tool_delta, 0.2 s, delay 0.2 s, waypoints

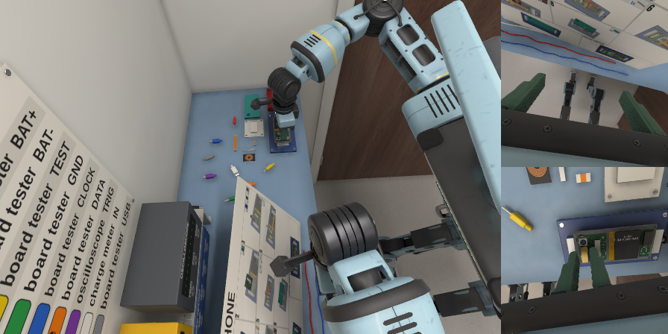R 44 738 613, -1 100 0, -14 0 99, 17. L 88 579 132, 0 100 0, -5 0 100, 110. Base. Camera 796, -7 83 55, 100 9 0

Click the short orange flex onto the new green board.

R551511496500500418500 L500500500 B500500500
